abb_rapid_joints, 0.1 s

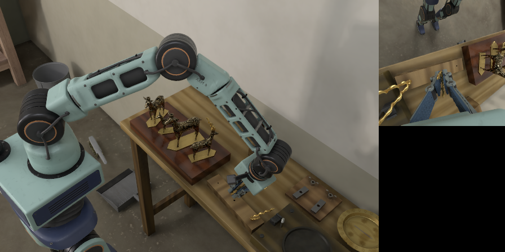R joints 37 61 -22 82 40 64 111, 407 -330 78, 5 40 -91, 12 91 41, 8. Torso joints 451. Base. Camera -243 -759 1081, 52 50 -69, 69 -72 0
MoveAbsJ [36.6,61.0,-21.6,82.1,40.4,64.4,110.7], vmax, fine, tool0;
g_MoveTo 7.9;
Set_torso [451.1];
Set_base [0.0,0.0,0.0];

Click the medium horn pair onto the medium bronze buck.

MoveAbsJ [33.4,57.5,-21.4,85.2,36.8,65.2,107.0], vmax, fine, tool0;
g_MoveTo 0.1;
Set_base [0.1,0.0,0.0];
